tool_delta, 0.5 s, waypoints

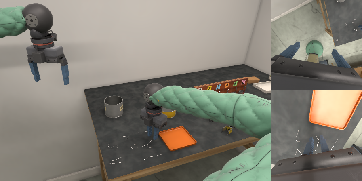R 72 593 684, 0 100 0, 72 0 -69, 22. L -305 303 650, 0 100 0, 97 0 -25, 110. Camera 631, 0 47 88, 100 1 0

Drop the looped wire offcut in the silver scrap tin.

R500500522500500500488 L500500500500500500500
